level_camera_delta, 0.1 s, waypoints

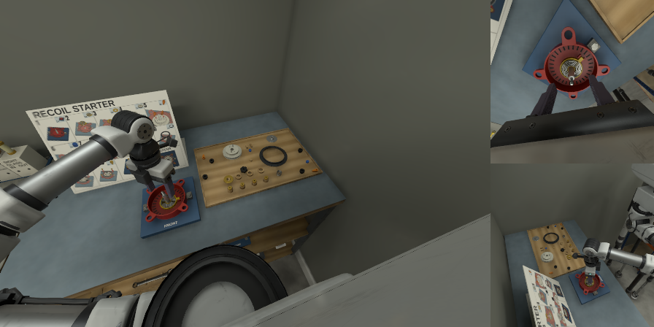R -263 468 288, -5 99 -13, 96 1 -29, 62. Base. Camera 572, 0 76 65, 100 0 0

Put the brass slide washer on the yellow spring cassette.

R524477513504484499490 B500500500
